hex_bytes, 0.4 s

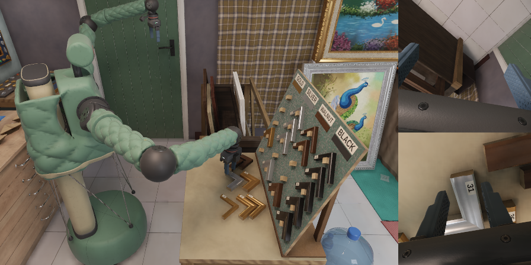R 149 908 1076, 0 100 0, 72 0 69, 42. L -303 448 1905, 0 100 0, -47 0 88, 110. Base. Camera 1689, 0 54 84, 100 1 0

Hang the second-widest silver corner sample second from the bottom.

7FB80891B8008008009C47F77FB803800800800000800800800
